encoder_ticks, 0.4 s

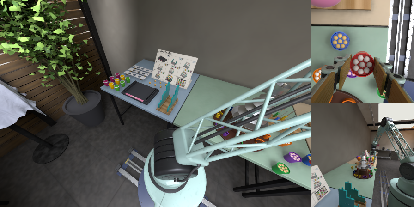R joints 148 34 105 0 40 -142, -603 -392 889, 0 0 -100, 12 99 -1, 50. Torso joints 14. Base. Camera 21 141 1443, 35 -59 -73, -86 -51 0
3735,2436,3245,2050,2507,437,50,14,0,0,2048

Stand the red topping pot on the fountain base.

3645,2415,3255,2043,2522,394,48,14,0,0,2048
